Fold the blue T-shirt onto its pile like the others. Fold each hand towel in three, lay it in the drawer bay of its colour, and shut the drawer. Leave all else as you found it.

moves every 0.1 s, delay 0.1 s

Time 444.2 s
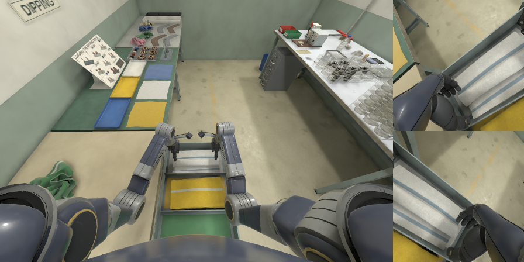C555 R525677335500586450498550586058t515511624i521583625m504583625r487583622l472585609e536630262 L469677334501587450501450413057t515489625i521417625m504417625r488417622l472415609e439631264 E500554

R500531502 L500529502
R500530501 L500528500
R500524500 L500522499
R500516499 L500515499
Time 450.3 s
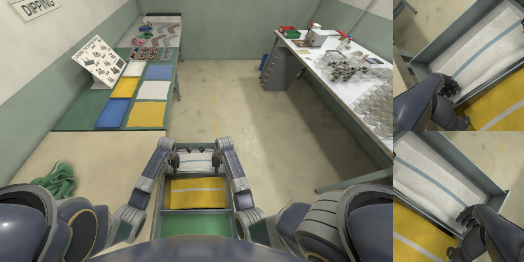C555 R525687317501581441499559581058t515511624i521583625m504583625r487583622l472585609e543633251 L469688317500581441501441419057t515489624i521417625m504417626r488417622l472415609e441633252 E500554

L500499499
hold
R500495497502500500500 L500496497502500500500
R501488494505500500500 L500489494505500500500
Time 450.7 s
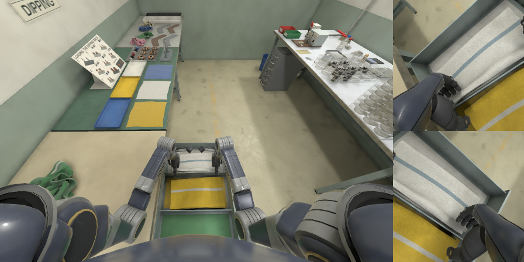C555 R525687317500581442499558581058t515511624i521583625m504583625r487583622l472585609e543633250 L469687316500581441501441419057t515489624i521417625m504417626r488417622l472415609e441633252 E500554

R502479490508500500500 L501479490509500500500
R501471487511500500500 L501470487512500500500
R500466486514500500500 L500465486514500500500
R501465487514499500500 L500464487514500500500
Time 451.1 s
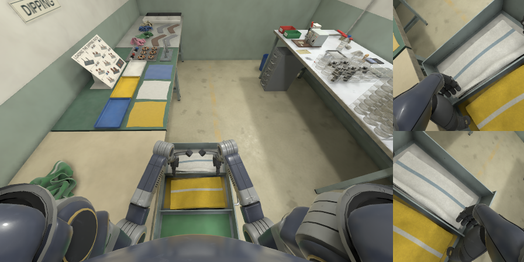C555 R526677313501589454499546589058t515511624i521583625m504583625r487583622l472585609e549634243 L469677313501589454501454411057t515489624i521417625m504417626r488417622l472415609e443634242 E500554

R501465489514499500500 L501464490515501501500
R501464491515500501500 L500464492515501501500
R501468493513500501500 L500468493513500500500
R500475495509500500500 L500476495510500500500
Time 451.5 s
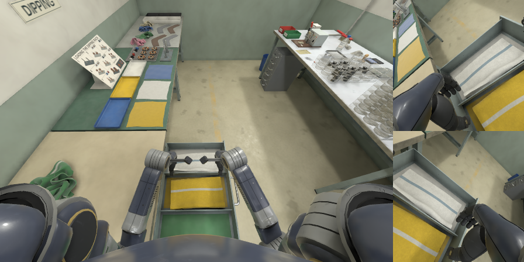C555 R526662310500597476498524597058t515511624i521583625m504583625r487583622l472585609e560632233 L469662310500597476501476403057t515489624i521417625m504417626r488417622l472415609e446632228 E500554

R500484498506500500500 L500485497506500500500
R499493499
L500499500
hold
